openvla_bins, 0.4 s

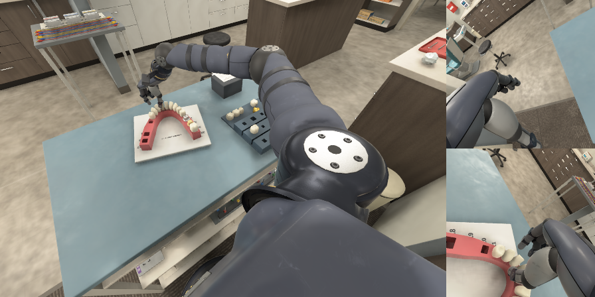R -275 -180 720, 0 62 79, -94 -27 21, 21, tips 15 22 124, 15 72 126, 6 43 74, -10 40 66, -22 39 60. L -470 163 193, 0 62 79, 78 49 -38, 96, tips 15 12 123, 21 -106 124, 4 -106 125, -13 -107 122, -28 -104 102. Base. Head -52 52. Camera 563, 0 -62 -79

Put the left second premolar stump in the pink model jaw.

190 128 113 128 139 142 55 128 128 128 128 128 128 128 128 128 128 128 128 128 128 128 128 128 128 128 128 128 255 128 128 128 128 128 128 128 128 128 128 128 128 128 128 128 128 128 128 128 128
